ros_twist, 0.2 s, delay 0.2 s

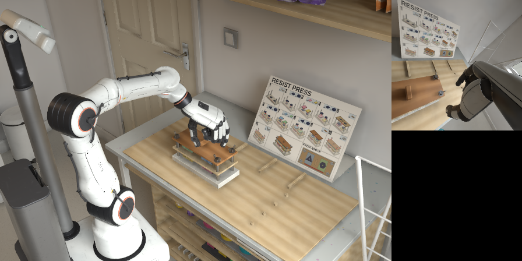R 484 64 225, 1 0 -100, 75 -66 1, 45, tips 22 21 177, 22 112 178, 9 62 105, -14 57 94, -30 56 84. Base. Camera -289 -1033 1185, 45 69 -56, 82 -58 -5

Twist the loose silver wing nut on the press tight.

twist: {linear: {x: -0.009, y: -0.003, z: 0.018}, angular: {x: 0.00, y: 0.01, z: 0.05}}
gripper: {position: 0.045}
thumb: {thumb_x: 0.000, thumb_y: 0.000, thumb_z: 0.000}
index: {index_x: 0.000, index_y: 0.000, index_z: 0.000}
middle: {middle_x: 0.000, middle_y: 0.000, middle_z: 0.000}
ring: {ring_x: 0.000, ring_y: 0.000, ring_z: 0.000}
little: {little_x: 0.000, little_y: 0.000, little_z: 0.000}
cmd_vel: {linear: {x: 0.000, y: 0.000}, angular: {z: 0.00}}
